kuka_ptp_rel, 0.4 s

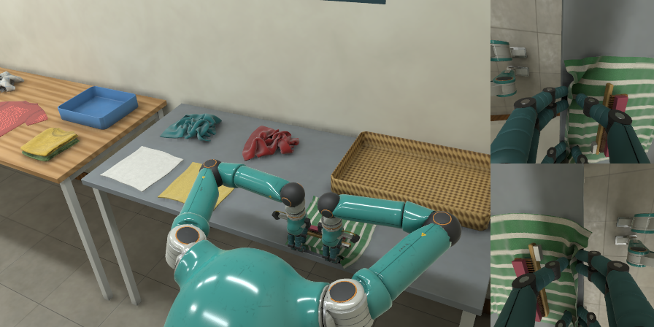R joints 122 58 -77 127 88 -87 -84, 425 -72 20, 18 0 -98, -98 -1 -18, 10, tips 0 -15 146, 12 12 147, -12 12 147. L joints 116 50 -68 124 -94 95 99, 425 44 21, 18 0 -98, 98 1 18, 10, tips 0 14 145, 12 -14 147, -12 -12 147. Torso joints 332. Base. Camera -627 -489 1153, 68 47 -56, 50 -86 -10

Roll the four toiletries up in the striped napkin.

R: PTP_REL {A1 0.00, A2 -0.03, A3 0.01, A4 0.34, A5 -0.02, A6 -0.02, A7 0.38}
R: GRIP(0.0)
R: SET_thumb({thumb_x 0.0, thumb_y 7.2, thumb_z -0.4})
R: SET_index({index_x 0.0, index_y -5.5, index_z 0.0})
R: SET_middle({middle_x 0.0, middle_y -6.7, middle_z 0.1})
L: PTP_REL {A1 -0.15, A2 -0.02, A3 0.03, A4 0.16, A5 0.20, A6 -0.02, A7 0.19}
L: GRIP(0.0)
L: SET_thumb({thumb_x 0.0, thumb_y -6.4, thumb_z 0.1})
L: SET_index({index_x 0.0, index_y 5.5, index_z -0.2})
L: SET_middle({middle_x 0.0, middle_y 7.0, middle_z -0.1})
